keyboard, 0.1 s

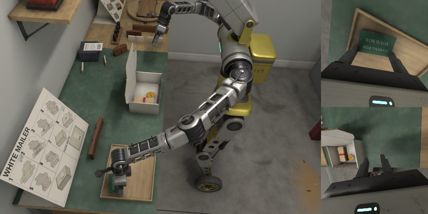R -6 901 1226, -35 89 -29, -2 31 95, 34. L -138 1062 452, -7 100 -1, -13 0 99, 90. Base. Camera 1082, 3 77 64, 100 -4 0

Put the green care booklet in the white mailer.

L> r1 x3
